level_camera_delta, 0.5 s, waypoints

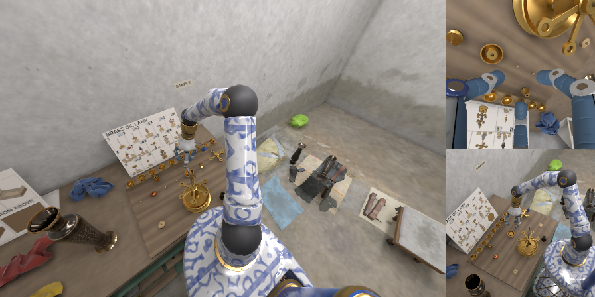R -199 635 478, -22 95 -23, -71 -32 -63, 48, tips 0 -32 147, 28 16 147, -28 16 146. Base. Camera 826, 0 75 66, 100 0 0

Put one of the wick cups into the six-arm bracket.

R398558576516558474499i500500500m500500500
